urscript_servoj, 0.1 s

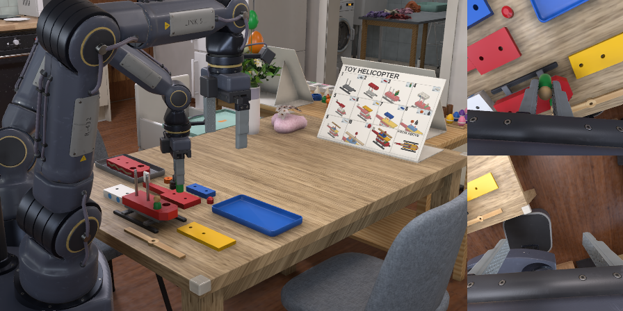R joints -24 5 -6 90 -18 91 19, 385 -203 357, 0 0 -100, 0 -100 0, 110. L joints -12 32 -11 100 -19 50 1, 471 201 116, 1 0 -100, -25 -97 0, 19. Torso joints 465. Base. Camera -161 -1186 693, 47 82 -32, 87 -50 0
servoj([-0.4176, 0.0925, -0.0992, 1.5786, -0.3227, 1.5852, 0.3319]) # right
rq_move(0) # right
servoj([-0.2097, 0.5571, -0.1845, 1.7533, -0.3305, 0.8775, 0.0189]) # left
rq_move(211) # left
set_torso([0.465])
set_base([0.000, 0.000, 0.0000])

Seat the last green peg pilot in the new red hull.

servoj([-0.4173, 0.0935, -0.0994, 1.5776, -0.3229, 1.5845, 0.3316]) # right
servoj([-0.2446, 0.4812, -0.1869, 1.8269, -0.3390, 0.8967, 0.0483]) # left
rq_move(232) # left
set_base([0.000, 0.000, -0.0001])
